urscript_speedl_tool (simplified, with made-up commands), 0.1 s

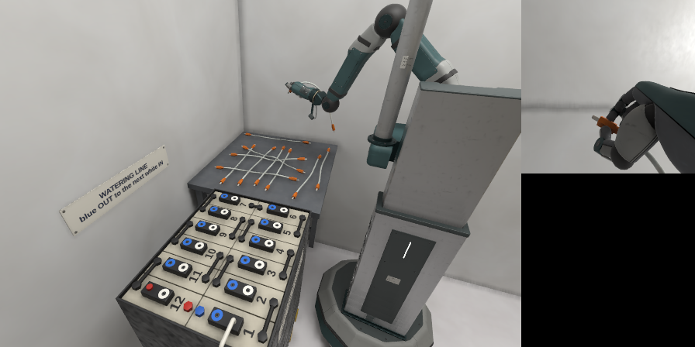R 149 310 1258, -29 17 94, -78 -62 -12, 3, tips 18 34 105, 18 58 107, 6 46 62. Base. Camera 1479, 0 54 84, 100 1 0

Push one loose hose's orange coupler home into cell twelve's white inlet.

speedl(in_tool([0.000, 0.007, -0.004, 0.00, 0.00, 0.00]), a=5)
rq_move(255)
set_thumb([0.000, 0.000, 0.000])
set_index([0.000, 0.000, 0.000])
set_middle([0.000, 0.000, 0.000])
set_base([-0.104, -0.001, 0.12])
